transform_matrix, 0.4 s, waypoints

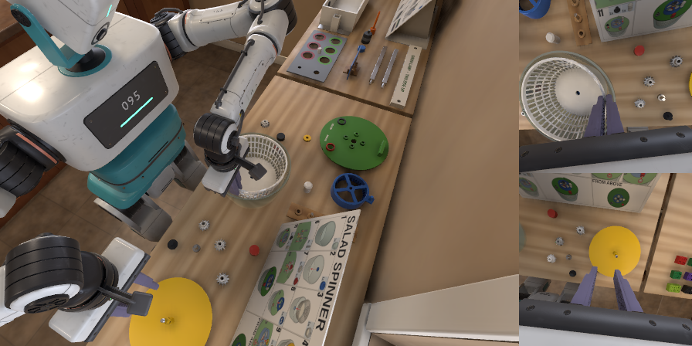R 370 -291 203, 0 0 -100, 6 -100 0, 36. L 377 18 137, -1 10 -99, 9 -99 -11, 5. Base. Camera 594 -219 745, -26 44 -86, 87 49 -1
right matrix: 0.998 0.062 -0.001 0.370 0.062 -0.998 -0.001 -0.291 -0.001 0.001 -1.000 0.203; gripper: 0.036
left matrix: 0.996 0.093 -0.013 0.377 0.094 -0.990 0.105 0.018 -0.003 -0.105 -0.994 0.137; gripper: 0.005
base: 0.000 0.000 0.000

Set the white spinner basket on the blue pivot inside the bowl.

right matrix: 0.998 0.062 -0.001 0.370 0.062 -0.998 -0.001 -0.290 -0.001 0.001 -1.000 0.203
left matrix: 0.996 0.092 -0.014 0.377 0.093 -0.990 0.109 0.018 -0.004 -0.110 -0.994 0.120; gripper: 0.000
